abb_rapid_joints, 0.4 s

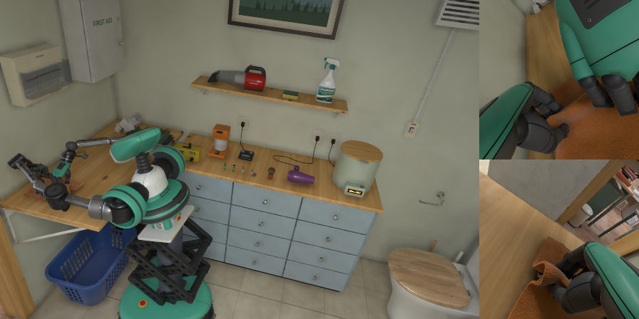R joints 108 23 -86 78 114 -64 -37, 566 48 899, 0 2 -100, 3 100 2, 5, tips 17 41 122, 22 61 126, 4 60 125, -13 56 122, -28 57 109. L joints 105 14 -76 37 110 -78 -59, 695 59 900, 1 -2 -100, -18 98 -2, 5, tips 17 -41 122, 22 -61 125, 4 -62 125, -12 -57 122, -28 -58 109. Torso joints 140. Base. Camera -640 1120 2011, 21 -83 -52, -95 -30 10
T_ROB_R: MoveAbsJ [108.2,23.4,-85.9,78.0,113.7,-64.3,-37.4], vmax, fine, tool0;
T_ROB_R: g_MoveTo 5.2;
T_ROB_R: Set_thumb [17.4,40.5,121.9];
T_ROB_R: Set_index [22.0,61.5,125.7];
T_ROB_R: Set_middle [3.6,59.9,125.1];
T_ROB_R: Set_ring [-12.8,56.1,121.9];
T_ROB_R: Set_little [-27.9,56.9,109.2];
T_ROB_L: MoveAbsJ [105.4,13.7,-75.6,36.7,110.3,-77.7,-59.0], vmax, fine, tool0;
T_ROB_L: g_MoveTo 5.3;
T_ROB_L: Set_thumb [17.1,-41.2,122.0];
T_ROB_L: Set_index [21.8,-61.1,125.4];
T_ROB_L: Set_middle [4.1,-61.9,125.3];
T_ROB_L: Set_ring [-12.2,-56.8,121.8];
T_ROB_L: Set_little [-27.5,-57.7,108.9];
Set_torso [139.8];
Set_base [0.0,0.0,0.0];

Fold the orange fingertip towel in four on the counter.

T_ROB_R: MoveAbsJ [113.1,25.9,-85.6,80.9,116.8,-66.8,-35.2], vmax, fine, tool0;
T_ROB_R: g_MoveTo 0.0;
T_ROB_R: Set_thumb [18.3,60.7,112.8];
T_ROB_R: Set_index [20.3,45.0,119.7];
T_ROB_R: Set_middle [4.1,52.1,121.9];
T_ROB_R: Set_ring [-12.8,54.1,121.8];
T_ROB_R: Set_little [-27.8,56.7,109.2];
T_ROB_L: MoveAbsJ [109.7,15.0,-77.7,40.9,112.9,-78.8,-54.3], vmax, fine, tool0;
T_ROB_L: g_MoveTo 0.0;
T_ROB_L: Set_thumb [18.0,-60.8,112.8];
T_ROB_L: Set_index [20.6,-45.2,119.4];
T_ROB_L: Set_middle [4.5,-53.5,121.8];
T_ROB_L: Set_ring [-12.2,-54.9,121.8];
T_ROB_L: Set_little [-27.5,-57.2,108.9];
Set_base [0.2,0.0,0.0];
